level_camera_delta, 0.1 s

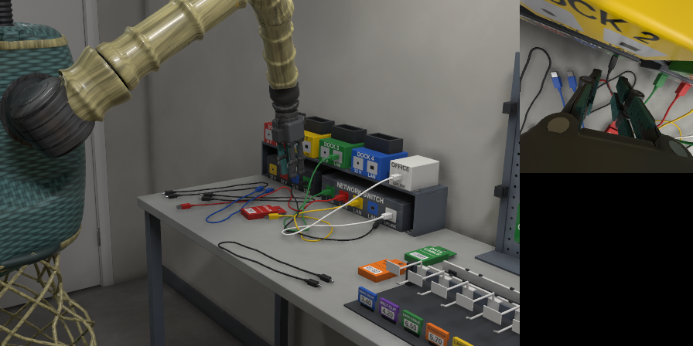R 95 525 1904, 11 99 9, 61 0 -79, 28. Base. Camera 1413, 0 27 96, 100 0 0

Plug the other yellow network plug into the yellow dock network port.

R477472482499474501522 B500500500
